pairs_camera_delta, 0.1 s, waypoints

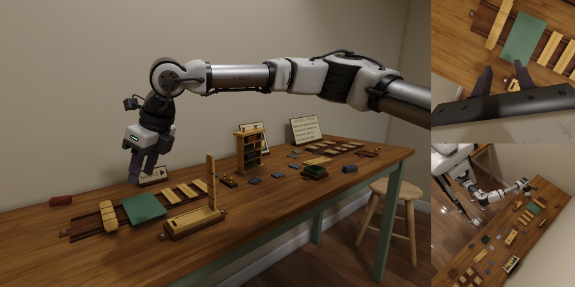R -168 68 480, -35 86 36, 34 -25 91, 42. Base. Camera 1142, -4 -97 -25

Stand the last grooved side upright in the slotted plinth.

position x=-31 y=+23 z=+2 rotation rx=+6.1 ry=+9.1 rz=+14.2 | base forward=+0 left=-1 turn_left=+0.0
